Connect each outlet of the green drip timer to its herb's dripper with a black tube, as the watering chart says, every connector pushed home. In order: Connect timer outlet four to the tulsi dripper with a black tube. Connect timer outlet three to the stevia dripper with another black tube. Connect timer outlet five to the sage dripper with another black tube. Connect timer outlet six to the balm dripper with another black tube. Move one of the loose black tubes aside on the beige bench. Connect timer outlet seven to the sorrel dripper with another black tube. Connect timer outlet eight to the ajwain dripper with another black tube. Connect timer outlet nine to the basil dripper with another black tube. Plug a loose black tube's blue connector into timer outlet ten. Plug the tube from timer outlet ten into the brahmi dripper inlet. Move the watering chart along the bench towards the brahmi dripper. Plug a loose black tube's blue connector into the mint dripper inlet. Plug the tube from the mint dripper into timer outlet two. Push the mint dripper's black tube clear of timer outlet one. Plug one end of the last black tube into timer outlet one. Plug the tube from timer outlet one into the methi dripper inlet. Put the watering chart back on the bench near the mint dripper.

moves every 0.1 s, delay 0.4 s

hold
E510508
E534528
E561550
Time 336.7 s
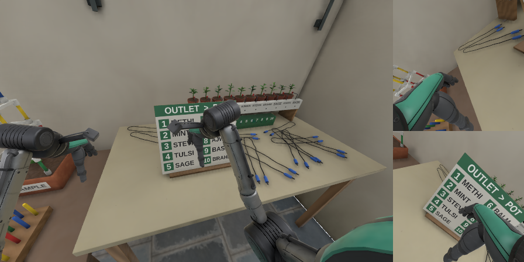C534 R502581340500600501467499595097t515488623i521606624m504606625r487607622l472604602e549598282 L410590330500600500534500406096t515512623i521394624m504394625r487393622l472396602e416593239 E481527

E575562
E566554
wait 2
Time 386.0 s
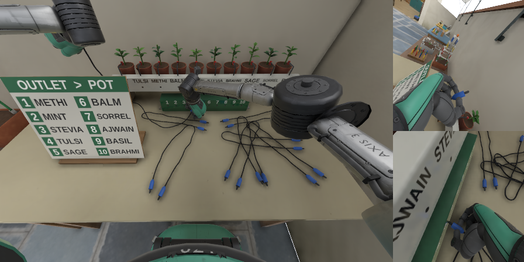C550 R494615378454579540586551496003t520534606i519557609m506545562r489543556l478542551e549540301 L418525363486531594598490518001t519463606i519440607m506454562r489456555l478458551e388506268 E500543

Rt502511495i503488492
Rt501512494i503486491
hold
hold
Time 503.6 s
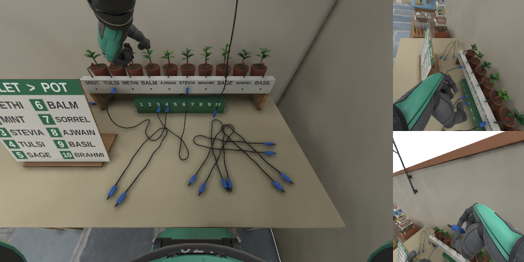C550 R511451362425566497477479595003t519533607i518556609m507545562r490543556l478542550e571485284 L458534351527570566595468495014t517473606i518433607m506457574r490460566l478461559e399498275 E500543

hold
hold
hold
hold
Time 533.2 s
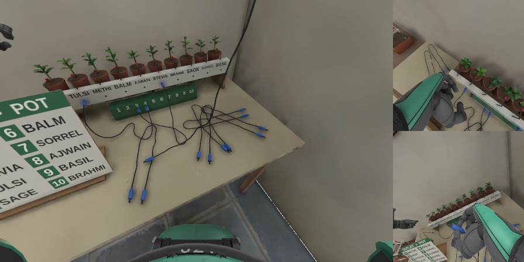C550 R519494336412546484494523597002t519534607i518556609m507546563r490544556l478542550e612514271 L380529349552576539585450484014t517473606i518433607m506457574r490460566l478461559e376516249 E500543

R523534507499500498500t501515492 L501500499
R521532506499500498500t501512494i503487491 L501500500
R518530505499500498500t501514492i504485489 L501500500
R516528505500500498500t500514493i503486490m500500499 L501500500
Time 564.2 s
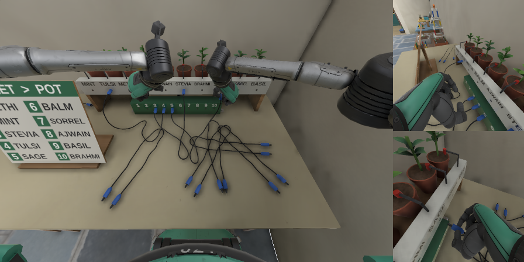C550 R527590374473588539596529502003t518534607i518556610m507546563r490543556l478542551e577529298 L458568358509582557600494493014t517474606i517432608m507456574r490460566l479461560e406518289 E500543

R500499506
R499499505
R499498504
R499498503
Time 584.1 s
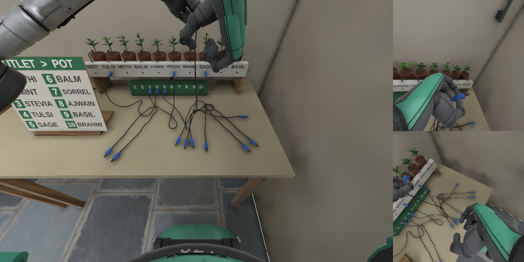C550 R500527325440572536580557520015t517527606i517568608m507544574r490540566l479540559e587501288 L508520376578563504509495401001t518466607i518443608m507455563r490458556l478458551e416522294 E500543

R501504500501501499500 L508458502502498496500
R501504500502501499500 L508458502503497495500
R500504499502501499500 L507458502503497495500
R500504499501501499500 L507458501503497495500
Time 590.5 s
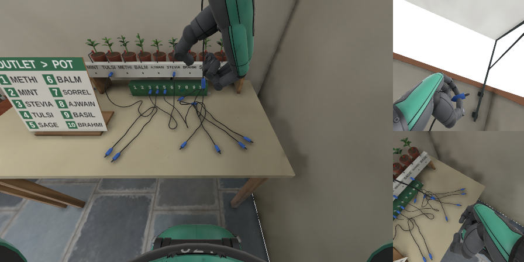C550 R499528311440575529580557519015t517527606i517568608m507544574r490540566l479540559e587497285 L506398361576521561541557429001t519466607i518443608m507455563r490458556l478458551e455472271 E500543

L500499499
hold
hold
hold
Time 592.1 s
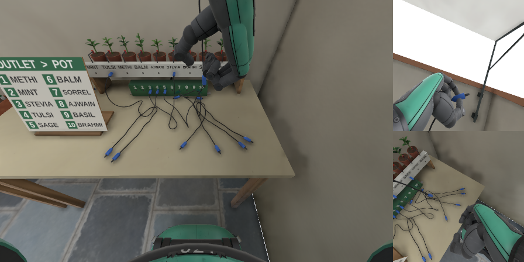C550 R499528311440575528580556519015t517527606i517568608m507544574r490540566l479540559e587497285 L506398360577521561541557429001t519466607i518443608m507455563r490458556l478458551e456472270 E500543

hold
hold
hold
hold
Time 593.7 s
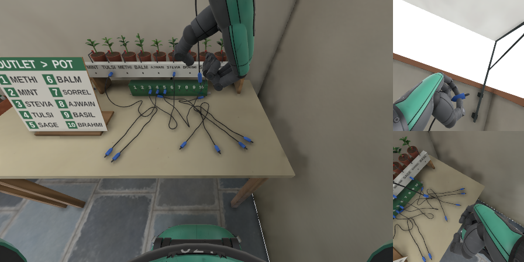C550 R499528311440575528580556519015t517527606i517568608m507544574r490540566l479540559e587497285 L506398360577521561541557429001t519466607i518443608m507455563r490458556l478458551e456472270 E500543

hold
hold
hold
hold
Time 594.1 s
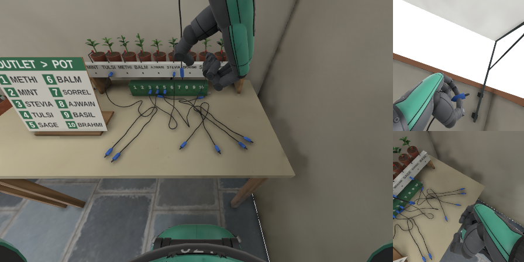C550 R499528311440575528580556519015t517527606i517568608m507544574r490540566l479540559e587497285 L506398360577521561541557429001t519466607i518443608m507455563r490458556l478458551e456472270 E500543

hold
hold
hold
hold
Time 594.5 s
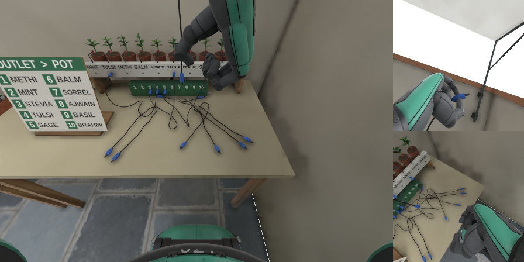C550 R499528311440575528580556519015t517527606i517568608m507544574r490540566l479540559e587497285 L506398360577521561541557429001t519466607i518443608m507455563r490458556l478458551e456472270 E500543

hold
hold
hold
hold
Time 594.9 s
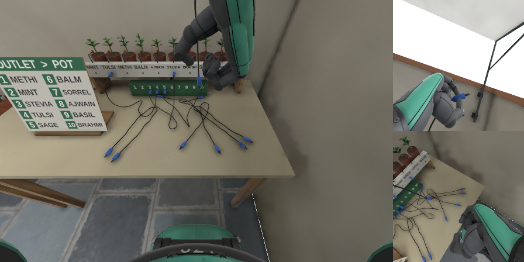C550 R499528311440575528580556519015t517527606i517568608m507544574r490540566l479540559e587497285 L506398360577521561541557429001t519466607i518443608m507455563r490458556l478458551e456472270 E500543

hold
hold
hold
hold
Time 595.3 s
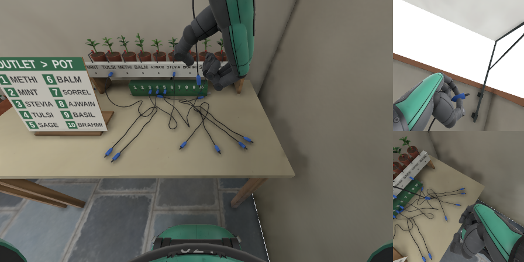C550 R499528311440575528580556519015t517527606i517568608m507544574r490540566l479540559e587497285 L506398360577521561541557429001t519466607i518443608m507455563r490458556l478458551e456472270 E500543

hold
hold
hold
hold
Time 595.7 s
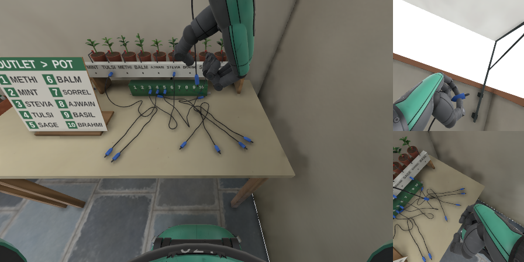C550 R499528311440575528580556519015t517527606i517568608m507544574r490540566l479540559e587497285 L506398360577521561541557429001t519466607i518443608m507455563r490458556l478458551e456472270 E500543

hold
hold
hold
hold
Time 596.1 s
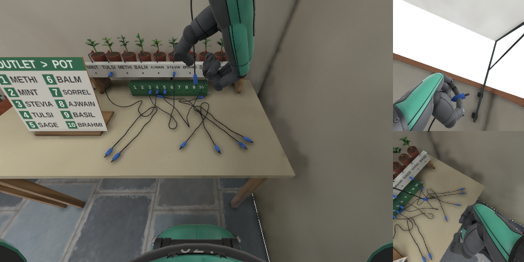C550 R499528311440575528580556519015t517527606i517568608m507544574r490540566l479540559e587497285 L506398360577521561541557429001t519466607i518443608m507455563r490458556l478458551e456472270 E500543

hold
hold
hold
hold
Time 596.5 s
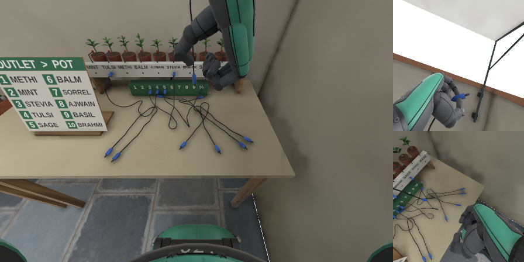C550 R499528311440575528580556519015t517527606i517568608m507544574r490540566l479540559e587497285 L506398360577521561541557429001t519466607i518443608m507455563r490458556l478458551e456472270 E500543

hold
hold
hold
hold
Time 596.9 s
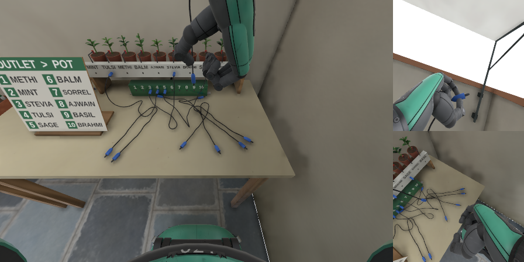C550 R499528311440575528580556519015t517527606i517568608m507544574r490540566l479540559e587497285 L506398360577521561541557429001t519466607i518443608m507455563r490458556l478458551e456472270 E500543

hold
hold
hold
hold
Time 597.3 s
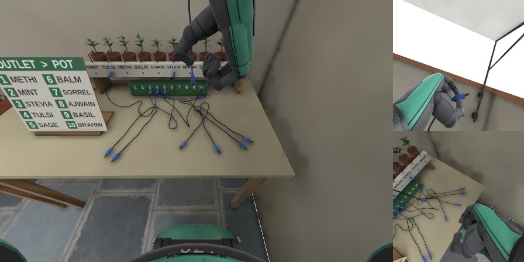C550 R499528311440575528580556519015t517527606i517568608m507544574r490540566l479540559e587497285 L506398360577521561541557429001t519466607i518443608m507455563r490458556l478458551e456472270 E500543

hold
hold
hold
hold
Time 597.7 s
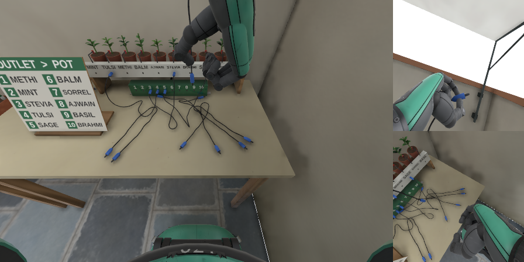C550 R499528311440575528580556519015t517527606i517568608m507544574r490540566l479540559e587497285 L506398360577521561541557429001t519466607i518443608m507455563r490458556l478458551e456472270 E500543

hold
hold
hold
hold
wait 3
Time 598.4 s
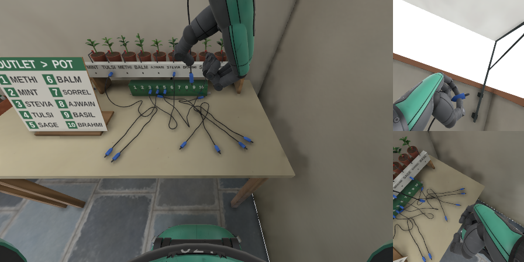C550 R499528311440575528580556519015t517527606i517568608m507544574r490540566l479540559e587497285 L506398360577521561541557429001t519466607i518443608m507455563r490458556l478458551e456472270 E500543

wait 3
R502500503499499499500 L497504505500499500500
R505501508498498499500 L493510511499498500500
R511501518497496499500 L486519520496496499500e477505510
R516500527496494498500 L481527526494495499500e474506511
R522497535495493498500 L478533527493493499500e470508511
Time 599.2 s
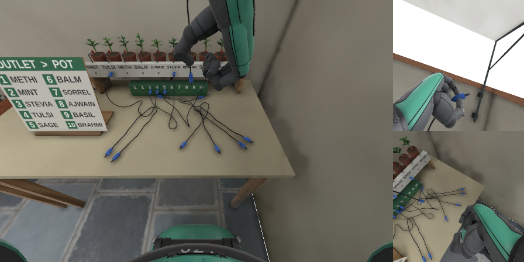C550 R499528311440575528580556519015t517527606i517568608m507544574r490540566l479540559e587497285 L506398360577521561541557429001t519466607i518443608m507455563r490458556l478458551e456472270 E500543

R525494540495492499500 L478535523492492498500e471509509
R527493543496492500500 L480534516491493497500
R528493543497492500500 L484532510491494497500
R528493543498493501500 L489531504492494498500
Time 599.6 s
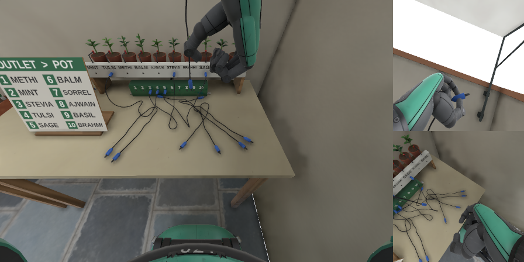C550 R504529317441578521580556521015t517527606i517568608m507544574r490540566l479540559e590500285 L501405368574523564545553428001t519466607i518443608m507455563r490458556l478458551e447474274 E500543

R529495544499493501500 L493529499493494498500
R529498544500494502500 L498528494493495498500
R529502544501495502500 L503528490493496498500
R529505543502496502500 L509527486494497499500
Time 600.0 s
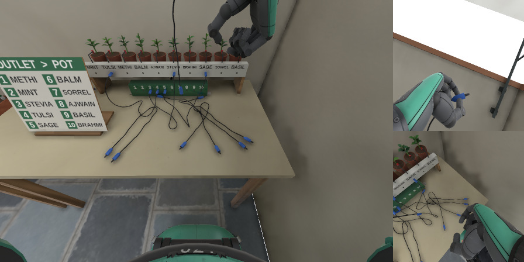C550 R515527334440579508578557526015t517527606i517568608m507544574r490540566l479540559e593504285 L493420375568528568555543428001t519466607i518443608m507455563r490458556l478458551e435477277 E500543

R529508542502497502500 L513525483495498499500
R529512540502498503500 L517524479496499499500
R527514537503499503500 L520522478497499499500
R520513527502500503500 L518517482498500500500
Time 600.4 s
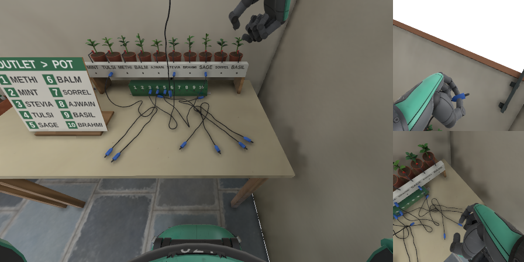C550 R527526352437578500574559532015t517527606i517568608m507544574r490540566l479540559e592507287 L491432374564532570562534429001t519466607i518443608m507455563r490458556l478458551e427479276 E500543

R512508517502500502500 L513510488
R505504508 L506505493
hold
R499499500
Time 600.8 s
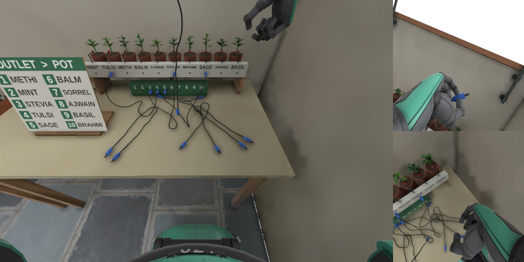C550 R539531369434575498570562536015t517527606i517568608m507544574r490540566l479540559e590510290 L498443366563534570564529429001t519466607i518443608m507455563r490458556l478458551e423479275 E500543

R499499500
hold
hold
B501502500
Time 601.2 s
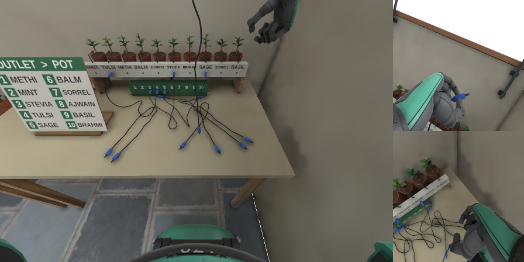C550 R542534373433574499569563537015t517527606i517568608m507544574r490540566l479540559e589512290 L501446363563535570564528428001t519466607i518443608m507455563r490458556l478458551e422479275 E500543

B504511500
B509524500
B514536500
B518546500
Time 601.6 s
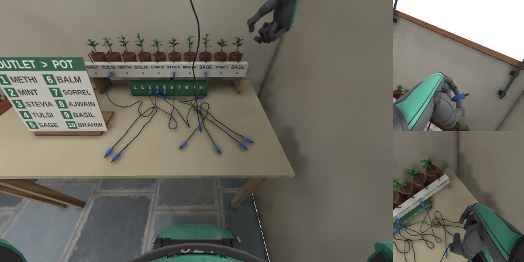C550 R542534374433574499569562537015t517527606i517568608m507544574r490540566l479540559e589512290 L501446363563535569564528428001t519466607i518443608m507455563r490458556l478458551e423479275 E500543

B520554501
Lt501477484i505522483r500499500 B522558500
L500499499 B522558500
B521555500
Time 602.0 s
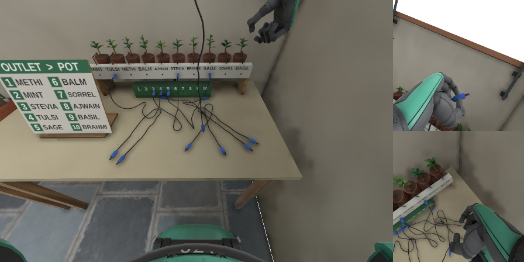C550 R542534374433574500569563537015t517527606i517568608m507544574r490540566l479540559e588512291 L502445362562536570563529428001t519466607i518443608m507455563r490458556l478458551e421479275 E500543

B519549501
B516540500
L503499499500500500500t501480487i504520486r500500499 B511529500
Lt500484491i503516490m500499498r500499498l500500499 B506516500
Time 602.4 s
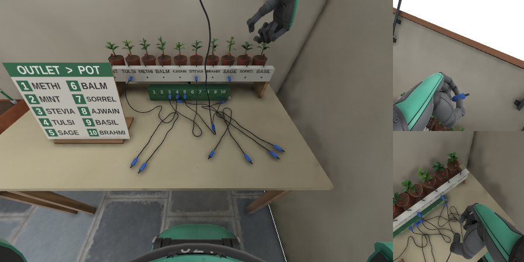C550 R542534374433574499569562537015t517527606i517568608m507544574r490540566l479540559e590512290 L501446363563535569564528428001t518466607i518443608m507455563r490457556l478458551e423479275 E500543

L507498496t499489494i502512493
Lt500489494m500500499r500499499
Lm500500501l500500501
hold
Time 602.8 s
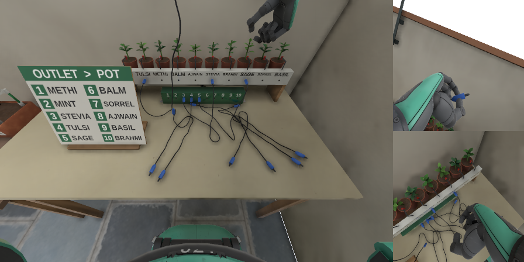C550 R542534373433575499569562537015t517527606i517568608m507544574r490540566l479540559e590512290 L501446363563535569564528428001t518466607i519443608m507455563r490457556l478458551e424478274 E500543

Lt504488493i496510494m500500501r500500501
hold
hold
hold
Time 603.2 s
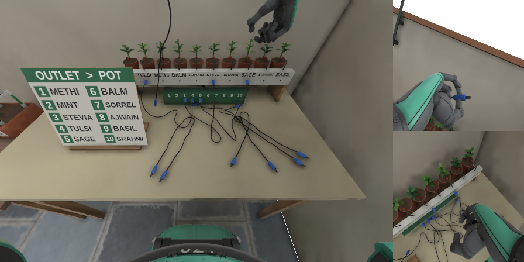C550 R542534374433574500569563537015t517527606i517568608m507544574r490540566l479540559e588512291 L502446363563535569563528428001t515466607i525445608m507455561r490456555l478458550e422479275 E500543

hold
Lt505487493l501500500
hold
hold
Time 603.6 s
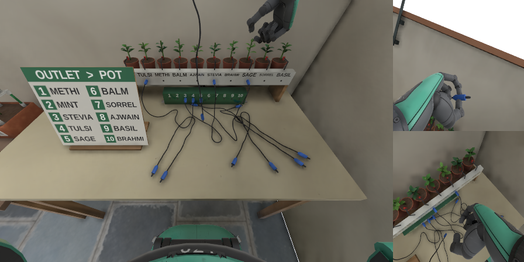C550 R542534374433574499569562537015t517527606i517568608m507544574r490540566l479540559e589512290 L501446363563535569564528428001t516466607i525445608m507455562r490456556l477458551e423479275 E500543

R502500498 L501499498i497511493
R505501496 L502499495
R507501493501501499500 L504499492500499499500
R509501491 L505499489500498498500t503487493i502510494
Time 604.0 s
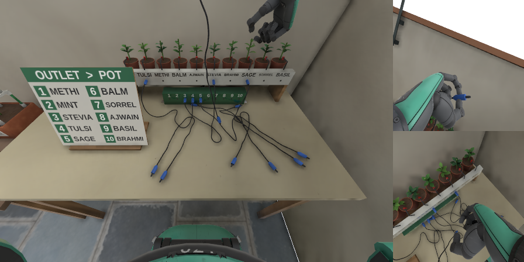C550 R542534374433574499569562537015t517527606i517568608m507544574r490540566l479540559e589512290 L501446363563535569564528428002t516466607i525445608m507455562r490456556l478458551e423479275 E500543

R511502489501501499500 L507499486500499498500
R514503487501502498500 L508499484499499497500t502486493i502511494
R515504485502502498500 L509499481498499496500t501486493i502512493
R517504483502502498500 L511499478498499496500t501486492
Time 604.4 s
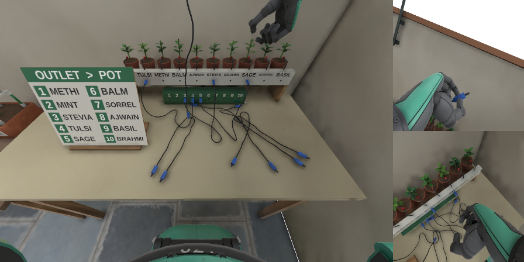C550 R544534372433575500569562537015t517527606i517568608m507544574r490540566l479540559e592512289 L502446361563535570564527428002t519466607i518444609m507455562r490456556l478458551e423478274 E500543

R519504480502503498500 L512499475498499496500t501485492i502514491
R520504478502503498500 L514498473497499495500i497515489
R521505475503503498500 L516498470497499494500
R522506474503504498500 L517499467497500494500i501514491
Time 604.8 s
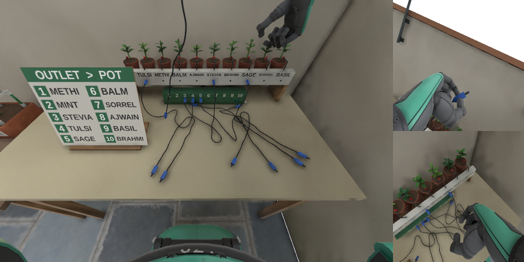C550 R549535367435576504572559537015t517527606i517568608m507544574r490540566l479540559e599514285 L505445355563533570567523429002t520466607i519444609m507455562r490456556l478458551e423477273 E500543

R524506472503504498500 L517498465496500494500t502484491
R524506470503504498500 L518498464495500494500t502482489i503516490
R524506470503504497500 L518499466495500494500t503480488i504518488
R523506471503504497500 L517501469495500494500t502478486i504520486
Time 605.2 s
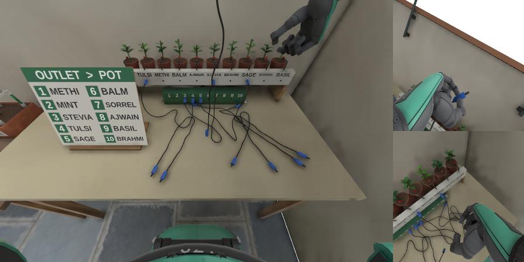C550 R558537359438578510575556536015t517527606i517568608m507544574r490540566l479540559e609516276 L511445344564530570569516430002t520466607i518444609m507455562r490456556l478458551e426474270 E500543

R521506473503504498500 L514502474495500494500
R518506475503504499500 L512503479495500495500t502477485i505521485
R515505478503504499500 L509505485495500496500
R513504480502503498500 L507506490494500497500
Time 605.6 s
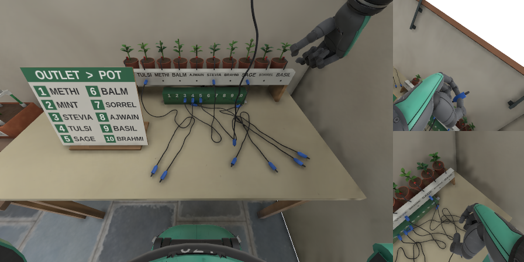C550 R568540347441579518579551534015t517527606i517568608m507544574r490540566l479540559e619520262 L519444329567528569570505429002t520466607i519444609m507455562r490456556l478458551e430471267 E500543

R511504482502503499500 L504507496494500497500
R508504485502503499500 L501508502494500498500
R505504487502503499500 L499510509495500499500
R503503490502502500500 L496512515495500500500
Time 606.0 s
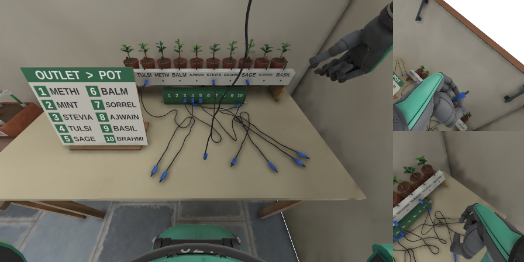C550 R576542337444579526582547531015t517527606i517568608m507544574r490540566l479540559e625524249 L524446320569528567571495429001t520465607i518444609m507455562r490456556l478458551e433469266 E500543

R502502492501502500500 L493513521495499501500
R501502494501502500500 L491514526496499501500
R499502495 L488515532496499502500e493508509
R497501497500501501500 L485517537496499502500e493508509
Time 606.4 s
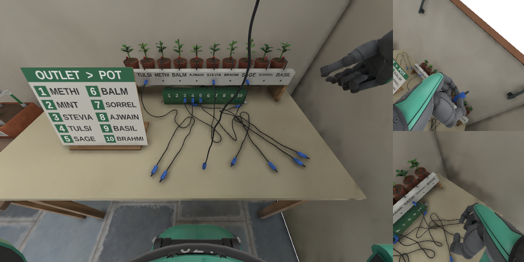C550 R580544330447579531584545529015t517527606i517568608m507544574r490540566l479540559e627526241 L525450320570531565570487430001t520465607i518444609m507455562r490456556l478458551e434469267 E500543

R495501498500502501500 L484518541496498502500e495510511
R494501499 L483519544496497503500
R495501499500501501500 L482519545496497503500
R495500499500501501500 L483520544496498503500
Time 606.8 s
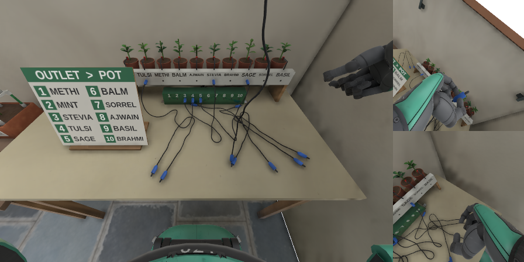C550 R580545327448578534585544528015t517527606i517568608m507544574r490540566l479540559e628527237 L522456331568536563571484432001t520465607i518444609m507455562r490456556l478458551e432472271 E500543

R496500498500501501500 L483521543497498503500
R496500497500501501500 L483522542497498502500i505522484
R496500497 L483523542497498502500
R496500497500501501500 L484524542497499502500
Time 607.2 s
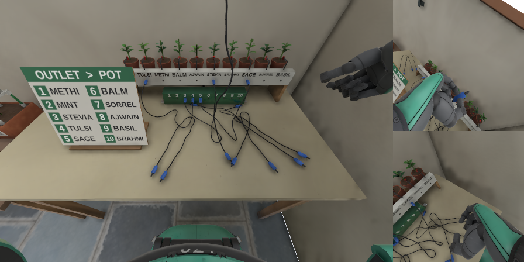C550 R578545327448577535585545526015t517527606i517568608m507544574r490540566l479540559e628527237 L514464349565543563574482436001t520465607i518444609m507455562r490456556l478458551e431477276 E500543

R497500496500501502500 L484526541497499503500
R498500496 L484527540497498502500
R498500495500500501500 L485528538497498502500
R498500495500500501500 L486530537497499503500
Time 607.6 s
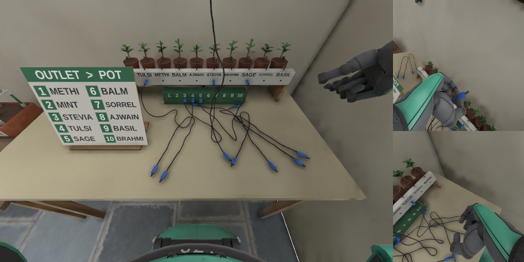C550 R577546326447577536585547525015t517527606i517568608m507544574r490540566l479540559e628527237 L507473367562548562577481438001t520465607i518444609m507455562r490456556l478458551e431483282 E500543

R498500496500501502500 L487532535498499503500
R499500497 L487534533498499503500
R499499497499500501500 L488536531498500503500
R499499498499500501500 L489537529498500504500
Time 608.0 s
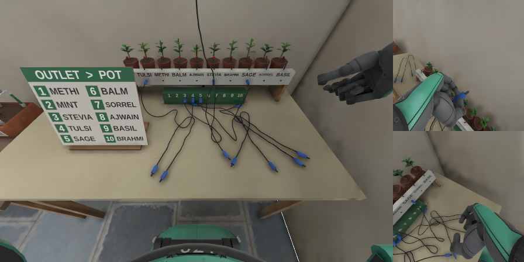C550 R576546324446576537584548524015t517527606i517568608m507544574r490540566l479540559e628527236 L500485384559554560578481441001t520465607i519444609m507455562r490456556l478458551e434489287 E500543

R499500498 L490537526499500504500
R499500498500500501500 L491535524499499503500
L491534521499499503500
L492532519499500503500
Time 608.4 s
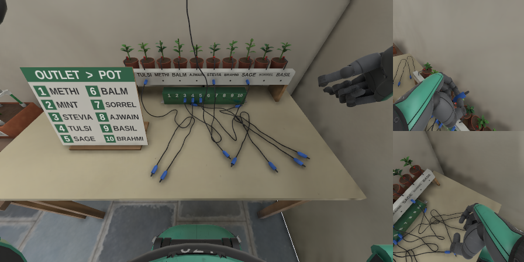C550 R575546323445575537584550523015t517527606i517568608m507544574r490540566l479540559e628527235 L494500398556559559579482442001t520465607i519444609m507455562r490456556l478458551e438497292 E500543

L493530517499500503500
R499500499500500501500 L494528515499500503500t501477485i505522483
L496526512
L496523510500500502500
